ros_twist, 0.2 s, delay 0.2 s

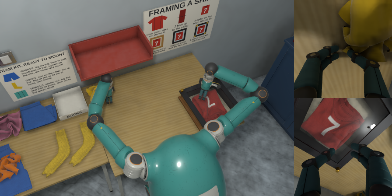R 385 -345 160, -1 1 -100, -69 72 1, 39, tips 0 -29 145, 12 27 146, -12 27 147. L 690 185 20, 9 0 -100, 96 -25 9, 20, tips 0 19 146, 12 -18 146, -12 -18 146. Base. Camera -378 395 1491, 53 -25 -81, -41 -91 1

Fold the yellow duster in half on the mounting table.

right_twist: {linear: {x: 0.000, y: 0.000, z: 0.000}, angular: {x: 0.00, y: 0.00, z: 0.00}}
right_gripper: {position: 0.039}
right_thumb: {thumb_x: 0.000, thumb_y: 0.000, thumb_z: 0.000}
right_index: {index_x: 0.000, index_y: 0.000, index_z: 0.000}
right_middle: {middle_x: 0.000, middle_y: 0.000, middle_z: 0.000}
left_twist: {linear: {x: -0.001, y: -0.001, z: -0.002}, angular: {x: 0.00, y: 0.14, z: 0.00}}
left_gripper: {position: 0.020}
left_thumb: {thumb_x: 0.000, thumb_y: 0.000, thumb_z: 0.000}
left_index: {index_x: 0.000, index_y: 0.000, index_z: 0.000}
left_middle: {middle_x: 0.000, middle_y: 0.000, middle_z: 0.000}
cmd_vel: {linear: {x: 0.000, y: 0.000}, angular: {z: 0.00}}
